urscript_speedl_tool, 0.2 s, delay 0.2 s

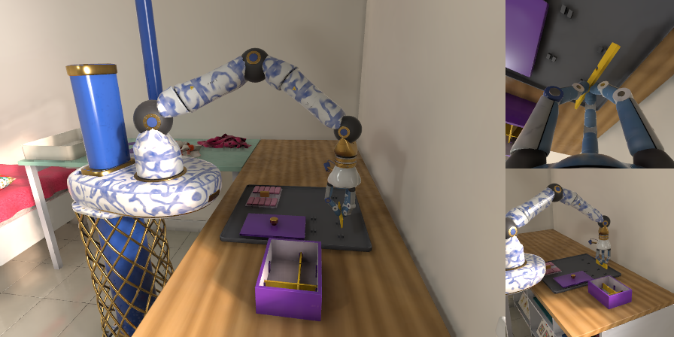R 253 433 840, 0 100 2, 98 0 -18, 0, tips 0 -9 146, 5 4 145, -5 4 145. Base. Camera 509, -1 32 95, 100 4 0

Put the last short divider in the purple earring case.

speedl(in_tool([0.002, -0.001, -0.033, 0.00, 0.00, 0.00]), a=5)
rq_move(180)
set_thumb([0.000, 0.000, 0.000])
set_index([0.000, 0.000, 0.000])
set_middle([0.000, 0.000, 0.000])
set_base([0.000, 0.000, 0.00])
